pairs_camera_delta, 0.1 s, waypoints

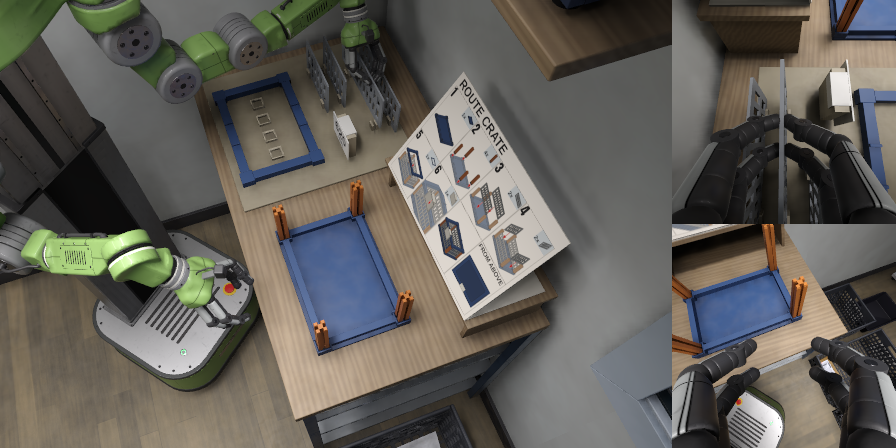R -190 150 1130, 61 38 69, -2 88 -47, 58, tips 18 -36 146, 18 37 147, -18 37 146, -18 -37 146. L 84 -375 1467, 22 83 51, -94 33 -12, 0, tips 18 5 146, 18 -10 146, -18 -8 146, -18 7 146. Base. Camera 1268, -2 -47 -88

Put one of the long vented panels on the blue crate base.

R: position x=+0 y=+1 z=-1 rotation rx=+0.0 ry=+0.2 rz=+0.1 grip=+1 thumb thumb_x=+0 thumb_y=+1 thumb_z=+0 index index_x=+0 index_y=+1 index_z=+0 middle middle_x=+0 middle_y=+0 middle_z=+0 ring ring_x=+0 ring_y=+1 ring_z=+0 | L: position x=-3 y=-40 z=-83 rotation rx=+0.1 ry=+0.1 rz=-0.1 thumb thumb_x=+0 thumb_y=-18 thumb_z=-10 index index_x=+0 index_y=+26 index_z=-15 middle middle_x=+0 middle_y=+29 middle_z=-17 ring ring_x=+0 ring_y=-25 ring_z=-15 | base forward=+0 left=+0 turn_left=+0.0
